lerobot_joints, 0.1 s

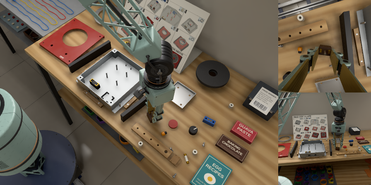R joints 97 35 112 0 33 -25, -53 -699 40, 0 0 -100, 95 30 0, 39. Torso joints 75. Base. Camera -534 -585 947, 54 -6 -84, -12 -99 0
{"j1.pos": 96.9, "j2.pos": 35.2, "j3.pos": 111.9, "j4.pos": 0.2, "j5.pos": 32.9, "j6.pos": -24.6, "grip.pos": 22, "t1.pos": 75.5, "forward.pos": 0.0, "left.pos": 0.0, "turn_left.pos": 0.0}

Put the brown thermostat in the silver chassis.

{"j1.pos": 96.9, "j2.pos": 34.7, "j3.pos": 111.8, "j4.pos": 0.2, "j5.pos": 33.4, "j6.pos": -24.6, "grip.pos": 16, "t1.pos": 75.5, "forward.pos": -0.1, "left.pos": 0.2, "turn_left.pos": 0.0}
